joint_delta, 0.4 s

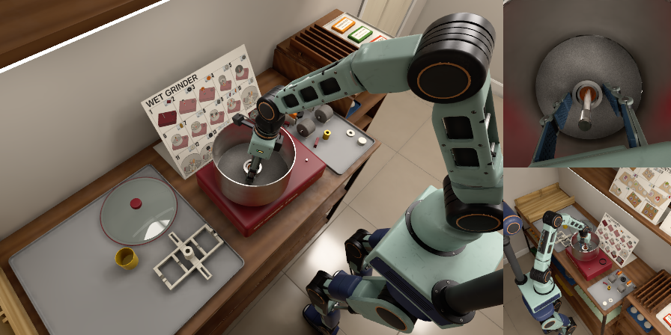R joints -31 31 -15 110 17 34 -28, 499 173 145, 12 8 -99, 54 -84 0, 68. Torso joints 399. Base. Camera 158 552 926, 37 -40 -84, -69 -72 4

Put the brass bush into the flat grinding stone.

R487439479480466579527500 B500500500
